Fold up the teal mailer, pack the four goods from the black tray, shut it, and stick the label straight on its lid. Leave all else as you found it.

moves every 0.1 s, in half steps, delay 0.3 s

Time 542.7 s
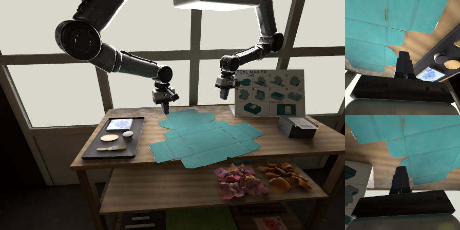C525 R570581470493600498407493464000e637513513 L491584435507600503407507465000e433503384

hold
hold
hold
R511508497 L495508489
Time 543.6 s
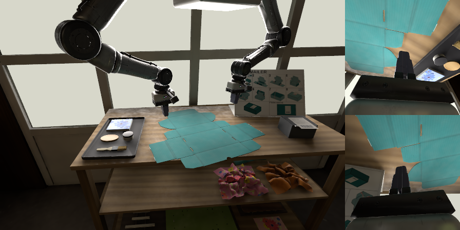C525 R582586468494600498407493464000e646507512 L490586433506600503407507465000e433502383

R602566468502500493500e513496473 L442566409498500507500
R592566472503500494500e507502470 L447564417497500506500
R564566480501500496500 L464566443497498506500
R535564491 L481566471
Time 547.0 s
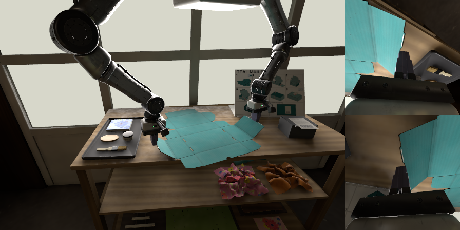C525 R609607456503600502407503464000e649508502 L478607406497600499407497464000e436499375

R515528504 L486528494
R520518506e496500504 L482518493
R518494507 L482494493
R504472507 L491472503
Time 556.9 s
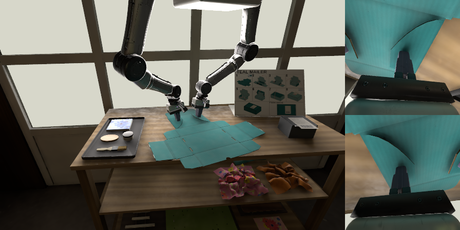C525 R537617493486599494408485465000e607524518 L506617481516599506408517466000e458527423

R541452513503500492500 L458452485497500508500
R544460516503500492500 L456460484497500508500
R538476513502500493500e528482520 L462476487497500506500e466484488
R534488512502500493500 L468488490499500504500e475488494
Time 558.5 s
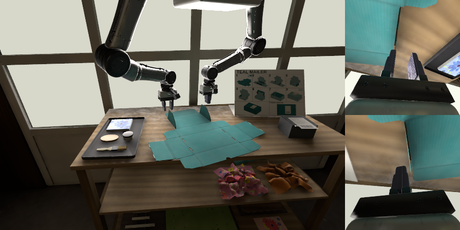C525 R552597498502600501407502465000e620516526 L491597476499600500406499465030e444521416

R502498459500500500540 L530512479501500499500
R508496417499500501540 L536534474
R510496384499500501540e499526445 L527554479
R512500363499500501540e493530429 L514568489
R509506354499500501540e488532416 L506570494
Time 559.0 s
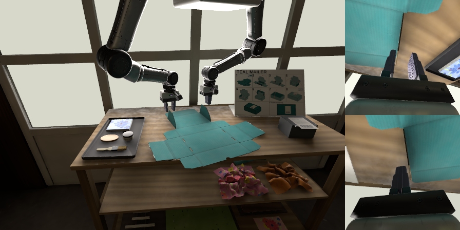C525 R552597493502600501407502465001e620517524 L495598473499600500406500465030e446522415

R511520353500500500540e484532406 L500562497
R509534354500500500540e476530401 L501548499500500497470
R506548360500500500540e469524399 L499526501
R505556367499500501534e463520399 L499510501
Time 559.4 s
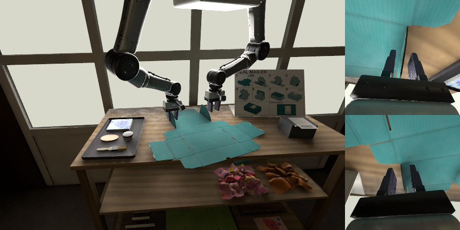C525 R555597465501600500406501465037e619523510 L498612471499600500406499465030e452525416

R505558378e460514405
R504554398500500500500e460510416
R502550436e464506443
R502548473e474504470
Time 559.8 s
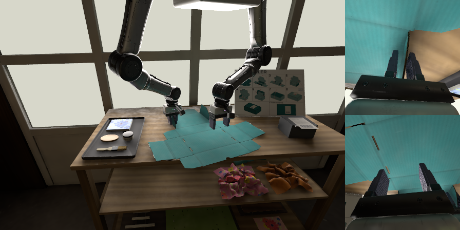C525 R557607437500600500406500465073e613528490 L498617471501600500406501465017e455526418

R501534499e483502488
R501520501e492500497
R500512500
R501512501
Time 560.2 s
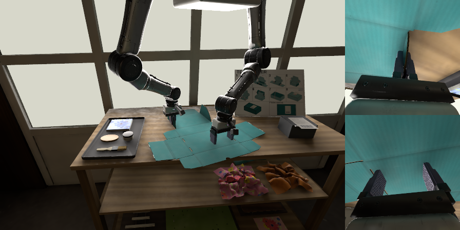C525 R557618425501600501407501464085e606530476 L498617471500600500406500465003e455526418

R501516501 L500502500500500500500
R501520501 L500498500
L501486499
L503470494
L506448486
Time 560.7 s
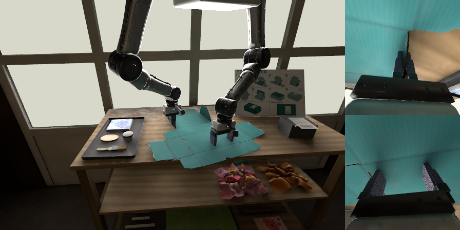C525 R557619425500600500406500465084e605530476 L498617471500600500406500465002e455526418

L509434475503500500500
L513430462511500503500
L519434454521500507500e481480440
L521440447530500510500
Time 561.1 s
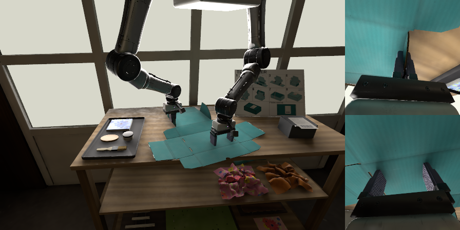C525 R557619425500600500406500465084e605530476 L498612470499600502406500465002e453525415

L525446442534502512500
L525452437537502512500
L528460434539502512500
L531470428539502512500
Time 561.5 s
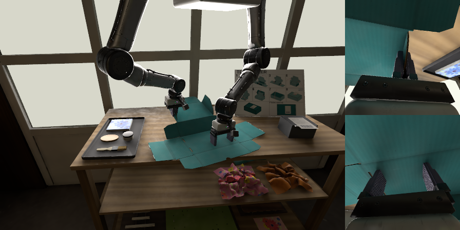C525 R557619425500600500407500464084e605530476 L500599464492598520407499464003e450521402

L531480423538502513500e524480435
L532492418537502512500e526484447
L531504420537502512500e532490458
L531518423534502512500e540498469
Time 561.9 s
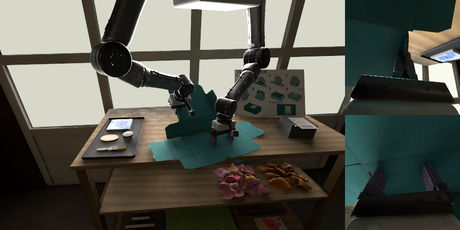C525 R557619425500600500407500464084e605530476 L504590453481585549407500464003e453516386

L528532428534502512500e547508485
L525544440534502512500e552518499
L520548452531502512500
L512544472524502507500
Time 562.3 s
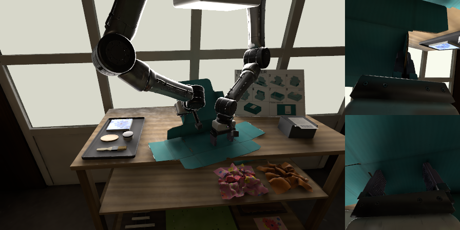C525 R557619425500600500407500464084e605530476 L510587438473566570407500464002e460513376

L509538480515502504500
L507528487507502502500
hold
L504512499497500500500
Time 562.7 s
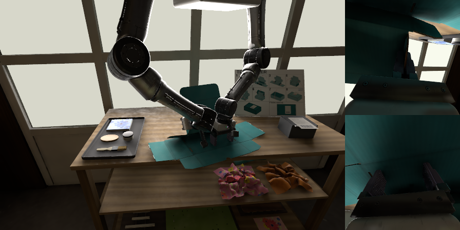C525 R557619425500600500407500464084e605530476 L514594427469548582407500464002e470516376

L503512500
hold
hold
hold
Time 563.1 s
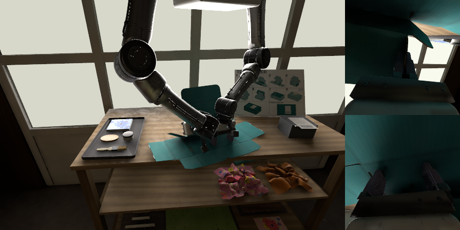C525 R557619425500600500407500464084e605530476 L515597425468544584407500464003e473518377

hold
hold
hold
hold
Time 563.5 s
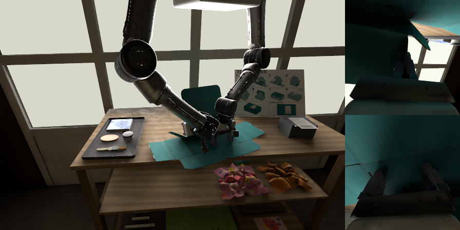C525 R557619425500600500407500464084e605530476 L515597425468544584407500464002e473518378

hold
hold
hold
hold
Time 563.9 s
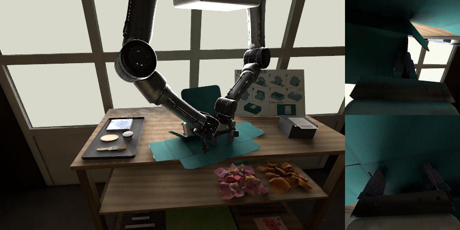C525 R557619425500600500407500464084e605530476 L515597425468544584407500464002e473518378

hold
hold
hold
hold
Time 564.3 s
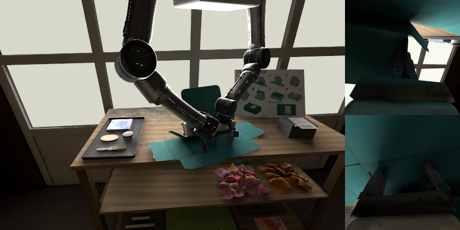C525 R557619425500600500407500464084e605530476 L515597425468544584407500464002e473518378

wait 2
L498492513
L494476525494502497500
L485462545487502496500
L479452565482500493500
L475462577473500490500
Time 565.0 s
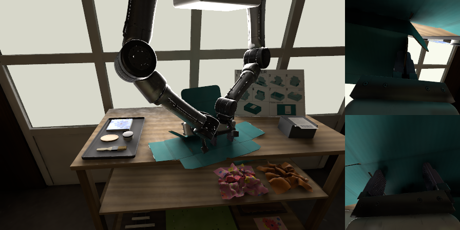C525 R557619425500600500407500464084e605530476 L515597425468545584407500464002e473518377

L472478583465500487500e449494519
L471494584458502485500e454504533
L473504582455502482500e463510545
L479510565461502485500
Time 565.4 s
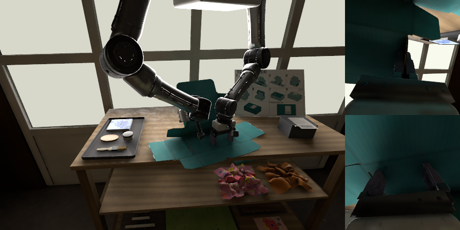C525 R557619425500600500407500464084e605530476 L510589436471557576407500464002e463514376

L485508545472500488528
L490504524485500493500
hold
R501522501 L497496503
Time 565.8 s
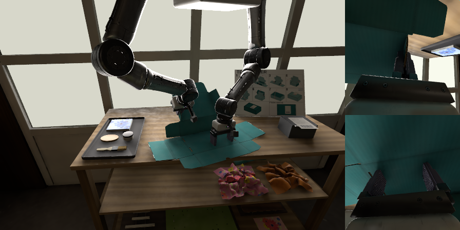C525 R557619425500600501406500465084e605530475 L505590452479580556406500465002e455516384

hold
hold
L497500497
L500488492
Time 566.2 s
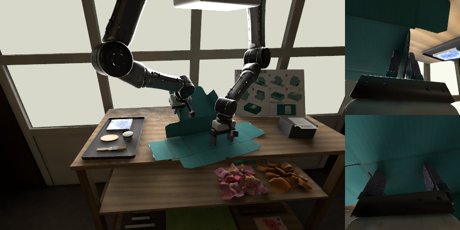C525 R557619425500600500406500465084e605530475 L504591455482585550406501466023e454517386

L503472483
L509448469497500500500
L508430456494500500470
L485434447483500494500e461464471
